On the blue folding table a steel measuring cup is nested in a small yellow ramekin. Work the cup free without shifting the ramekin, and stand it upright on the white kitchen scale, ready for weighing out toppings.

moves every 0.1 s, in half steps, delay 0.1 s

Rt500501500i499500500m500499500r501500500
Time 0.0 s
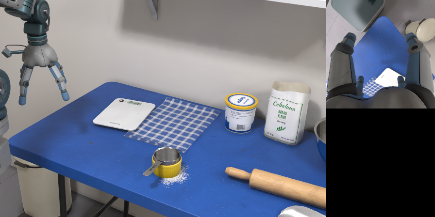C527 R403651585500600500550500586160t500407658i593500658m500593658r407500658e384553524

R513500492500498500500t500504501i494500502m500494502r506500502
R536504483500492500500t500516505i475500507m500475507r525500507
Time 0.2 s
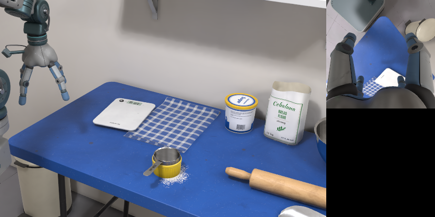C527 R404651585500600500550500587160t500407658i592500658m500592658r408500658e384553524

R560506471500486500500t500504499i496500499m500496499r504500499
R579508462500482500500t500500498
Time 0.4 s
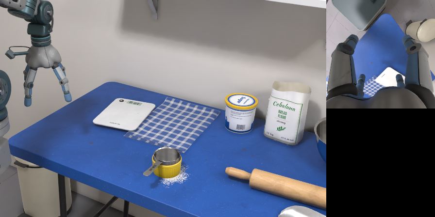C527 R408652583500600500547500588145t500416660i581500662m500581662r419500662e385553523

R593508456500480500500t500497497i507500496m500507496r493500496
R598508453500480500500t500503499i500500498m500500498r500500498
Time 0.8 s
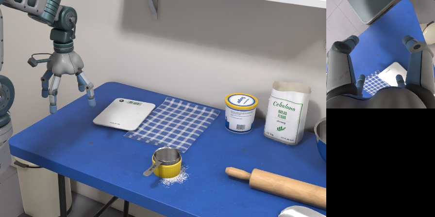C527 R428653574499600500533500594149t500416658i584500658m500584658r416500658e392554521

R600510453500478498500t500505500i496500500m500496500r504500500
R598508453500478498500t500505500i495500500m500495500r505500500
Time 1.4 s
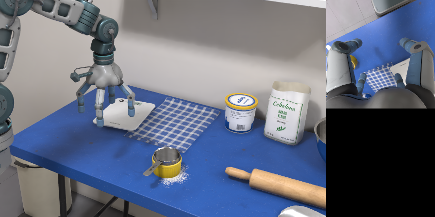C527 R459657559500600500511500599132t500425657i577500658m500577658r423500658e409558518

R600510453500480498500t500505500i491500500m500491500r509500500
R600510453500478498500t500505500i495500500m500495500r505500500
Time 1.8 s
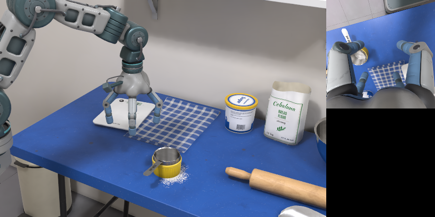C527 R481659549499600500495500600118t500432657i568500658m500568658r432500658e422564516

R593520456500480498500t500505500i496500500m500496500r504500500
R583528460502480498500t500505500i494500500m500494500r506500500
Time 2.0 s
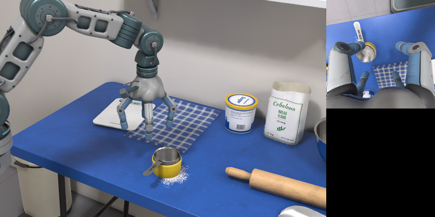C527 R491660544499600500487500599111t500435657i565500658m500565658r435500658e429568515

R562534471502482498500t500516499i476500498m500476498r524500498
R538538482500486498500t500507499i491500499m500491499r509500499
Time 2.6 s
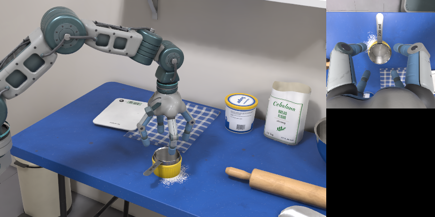C527 R503668538500600500474500597103t500438657i560500658m500560658r440500658e440578514

hold
R500516502t500505500i496500499m500496499r504500499
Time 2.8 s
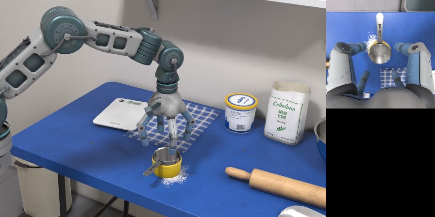C527 R503668538500600500474500597106t500437657i562500658m500562658r438500658e440578514

R502534502i496500500m500496500
R503548504t500505500i495500500m500495500r505500500
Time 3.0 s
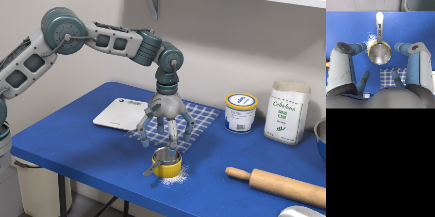C527 R503671538500600500474500597102t500440657i560500657m500560657r440500657e440579514

R502552502t500505500i495500500m500495500r505500500
R502542500t500505500i495500500m500495500r505500500
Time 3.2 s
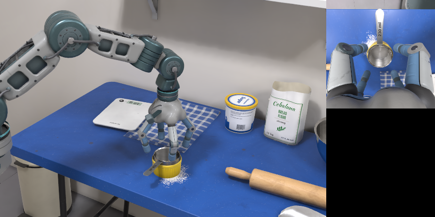C527 R503676539500600500474500597096t500443657i558500658m500558658r442500657e441581514

R500530500t500505500i495500500m500495500r505500500
R500516500t500505500i495500500m500495500r505500500
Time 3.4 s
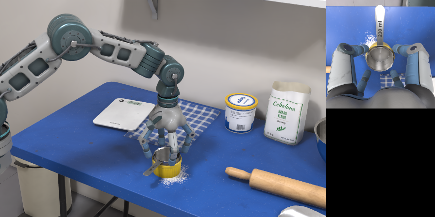C527 R504680539500600500474500597090t500446657i555500658m500555658r445500657e443583515

Rt500505500i495500500m500495500r505500500
Rt500505500i495500500m500495500r505500500
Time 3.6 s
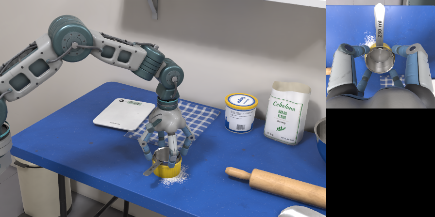C527 R504682539500600500474500597084t500449657i552500658m500552658r448500657e443584515

Rt500505500i495500500m500495500r505500500
Rt500499500i495500500m500495500r505500500
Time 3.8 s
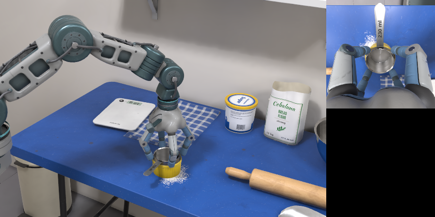C527 R504681539500600500474500597079t500451658i549500658m500549658r451500657e443584515

Rt500498500i495500500m500495500r505500500
Rt500502500i498500500m500498500r501500500
Rt500506499i493500499m500494499r506500499
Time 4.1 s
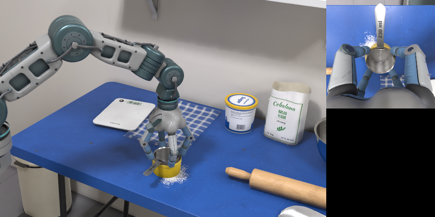C527 R504681539500600500474500597076t500452658i547500658m500547658r453500658e443584515

Rt500509498i488500497m500489497r511500497
R498498500t500509498i486500496m500486496r514500497
R498494500
R500490500i487500497m500487497
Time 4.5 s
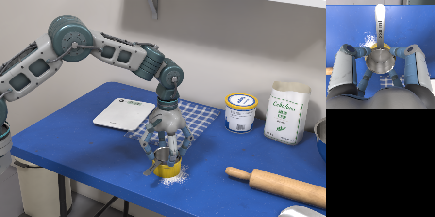C527 R503681539500600500474500597073t500454657i546500657m500546657r454500657e443584515

R500488498
R500488498
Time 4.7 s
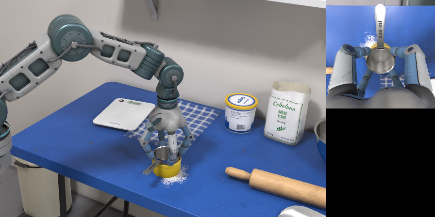C527 R503680539500600500474500597073t500454657i546500657m500546657r454500657e443584515

R500488500
R500488500
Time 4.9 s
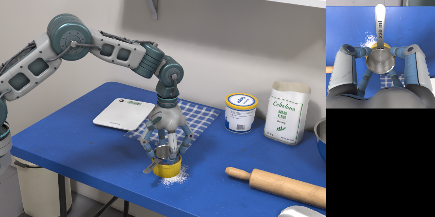C527 R503679539500600500474500597073t500454657i546500657m500546657r454500657e443583515

R500488500
R500488500
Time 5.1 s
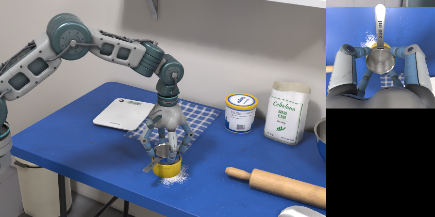C527 R504678539500600500474500597073t500454657i546500657m500546657r454500657e442583515

R500488500
R500488500
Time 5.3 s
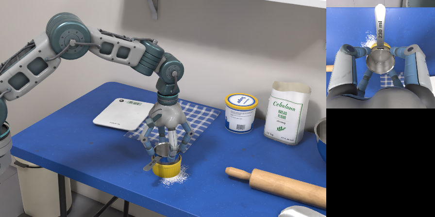C527 R504677539500600500474500597073t500454657i546500657m500546657r454500657e442582515

R500488500
R500490500
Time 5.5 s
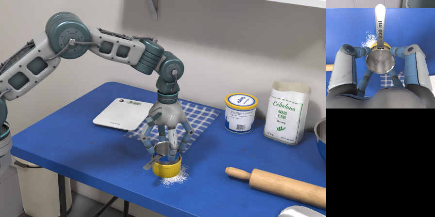C527 R504676539500600500474500597073t500454657i546500657m500546657r454500657e442582515

R498490500
R498490500
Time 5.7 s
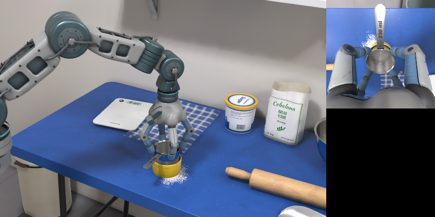C527 R504675539500600500474500597073t500454657i546500657m500546657r454500657e442582515

R500488498
R500490498
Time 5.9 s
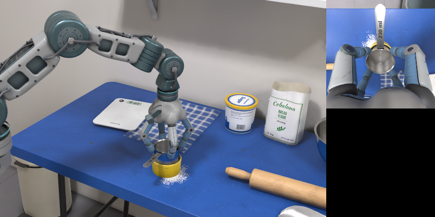C527 R503674539500600500474500597073t500454657i546500657m500546657r454500657e441581514

R500490500
R500486500
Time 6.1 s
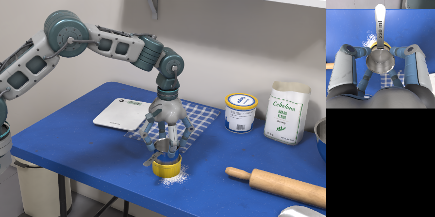C527 R504673539500600500474500597073t500454657i546500657m500546657r454500657e441581514

R500480500
R500476500
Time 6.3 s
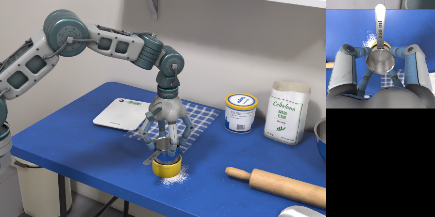C527 R504672539500600500474500597073t500454657i546500657m500546657r454500657e441580514

R498472500
R498478500
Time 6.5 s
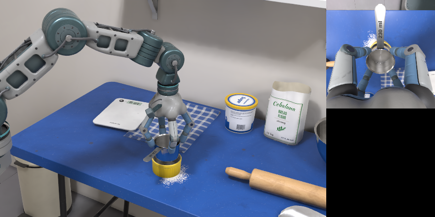C527 R504669539500600500474500597073t500454657i546500657m500546657r454500657e440579514

hold
hold
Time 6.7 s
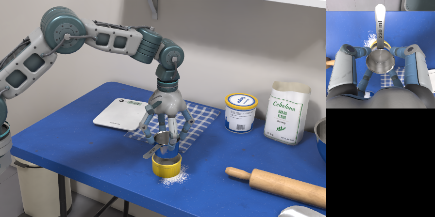C527 R503667539500600500474500597073t500454657i546500657m500546657r454500657e440579514

hold
R491496520
R481492539
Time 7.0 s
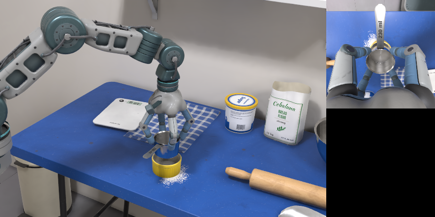C527 R503667539500600500474500597073t500454657i546500657m500546657r454500657e440579514

R471492563i487501497r513501497
R464496574i487501497r513501497
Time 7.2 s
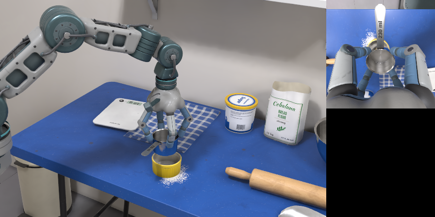C527 R502666543500600500474500597073t500454657i546500657m500546657r454500657e439578516

R458500585i487501497r513501497
R455500593i487501497r513501497
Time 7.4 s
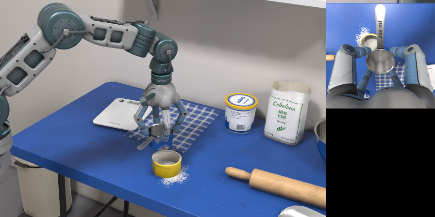C527 R498666550500600500474500597073t500454657i546500657m500546657r454500657e437577520

R453502596i487501497r513501497
R455502593i487502497r513502497
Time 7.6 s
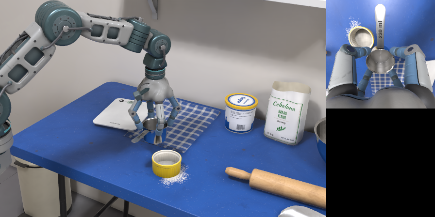C527 R493666560500600500474500597073t500454657i546500657m500546657r454500657e434577525

R455502593i487502497r513502497
R453502596i487502497r513502497
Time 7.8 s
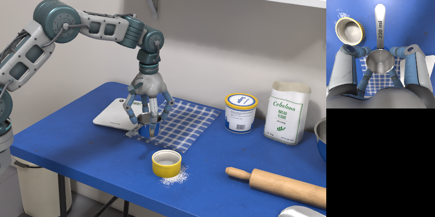C527 R488667570500600500474500597073t500454657i546500657m500546657r454500657e432578531

R453502596i487502497r513502497
R455502593i487502497r513502497
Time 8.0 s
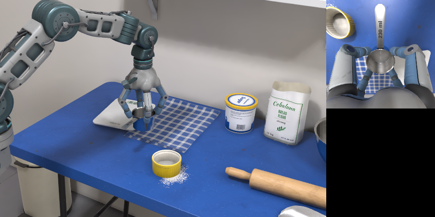C527 R484667580500600500474500597073t500454657i546500657m500546657r454500657e430579537

R455502593i487502497r513502497
R455502593i487502497r513502497
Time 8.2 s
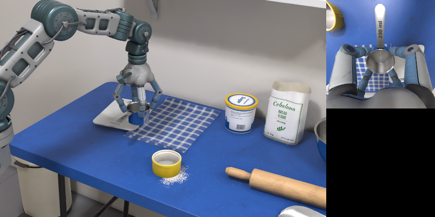C527 R479667590500600500474500597073t500454657i546500657m500546657r454500657e428581543

R455502593i487502497r513502497
R457506591i487502497r513502497
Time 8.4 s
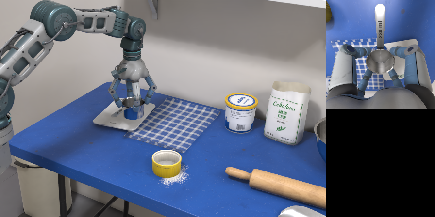C527 R474667600500600500474500597073t500454657i546500657m500546657r454500657e426584550

R461520580500500500500i487502497r513502497
R467534565i487502497r513502497
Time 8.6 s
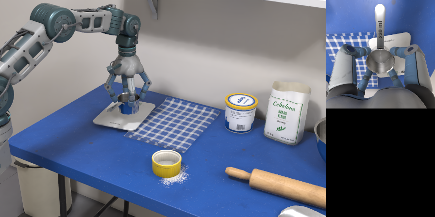C527 R469668610500600500474500597073t500454657i546500657m500546657r454500657e424587556

R481544539i487502497r513502497
R491544520i487502497r513502497
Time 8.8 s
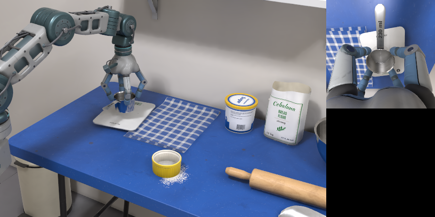C527 R466671617500600499475501597073t500454657i546500657m500546657r454500657e422592562

R499534504i487502497r513502497
R500520500i487502497r513502497
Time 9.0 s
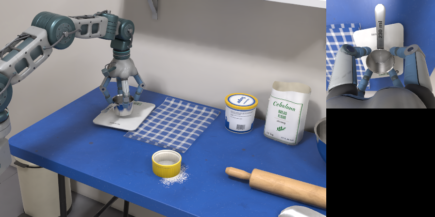C527 R464676620500600499475501597073t500454657i546500657m500546657r454500657e422595564

R500508498i487502497r513502497
R500502500i487502497r513502497
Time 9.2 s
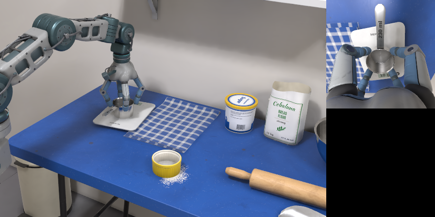C527 R464679620500600500475500597073t500454657i546500657m500546657r454500657e422596564

Ri487502497r513502497
Ri487502497r513502497
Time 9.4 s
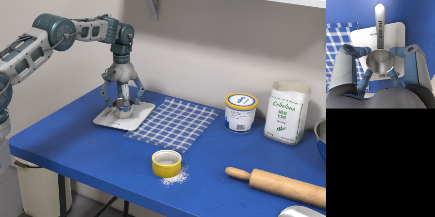C527 R464679620500600500474500597073t500454657i546500657m500546657r454500657e422596564

Ri487502497r513502497
Rt500504500i494501499m500493499r506501499
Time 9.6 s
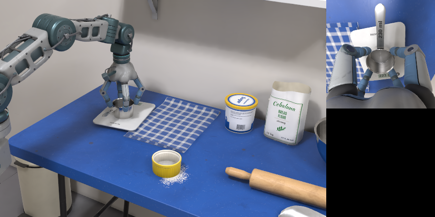C527 R464679620500600500475500597073t500454657i546500657m500546657r454500657e422596564

Rt500499500i501500500m500499500r500500501
Rt500498500i502500500m500502500r498500500
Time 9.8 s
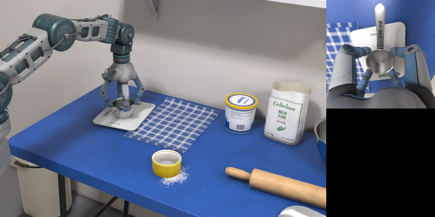C527 R464679620500600500474500597073t500453657i546500657m500546657r454500657e422596564

Rt500496500i504500500m500504500r496500500
Rt500490500i510500500m500511500r490500500
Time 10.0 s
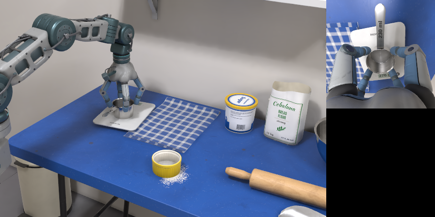C527 R464679620500600500474500597076t500452657i548500657m500547658r453500658e422596564

Ri510500500
Rt500494500i507500500
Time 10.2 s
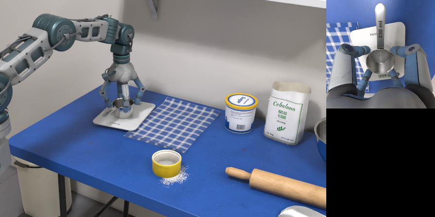C527 R464679620500600500474500597083t500448657i551500658m500550658r449500658e422596564

hold
R500490500t500490500i511500500m500511500r489500500
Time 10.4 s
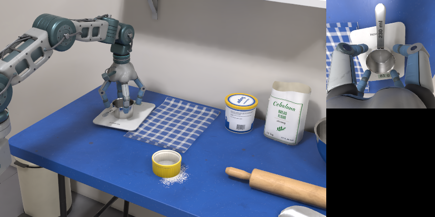C527 R464679620500600500474500597095t500443657i557500658m500556658r444500658e422596564

R500470498t500483500i517500500m500517500r482500500
R498448498
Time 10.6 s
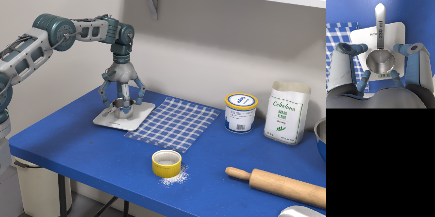C527 R464679620500600500474500597100t500440657i559500658m500559658r441500658e422596564

R495430495
R484426484
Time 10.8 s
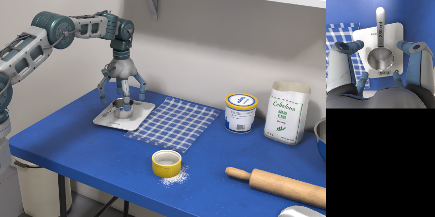C527 R464674620500600500474500597124t500428657i571500658m500571658r429500658e421594564

R465434467
R448450451m500501500
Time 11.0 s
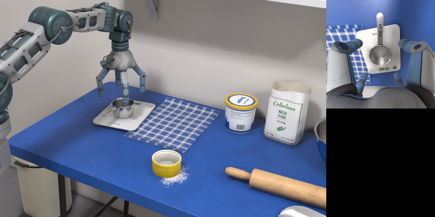C527 R463666619500600500475500597129t500426657i574500658m500573658r426500658e420589562

R441466444
R444480448
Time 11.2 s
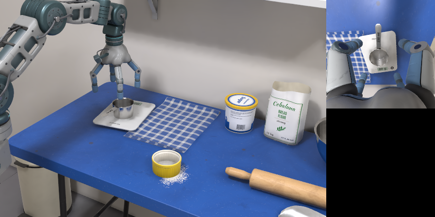C527 R458660614501600500475500597129t500426657i574500658m500574658r426500658e417580556

R453486458
R470492472
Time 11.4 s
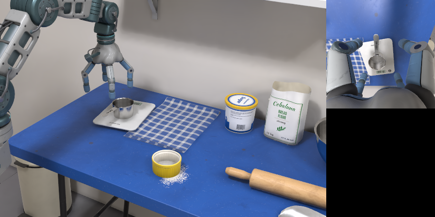C527 R452658608501600500475500597129t500426657i574500658m500574658r426500658e413573550

hold
hold
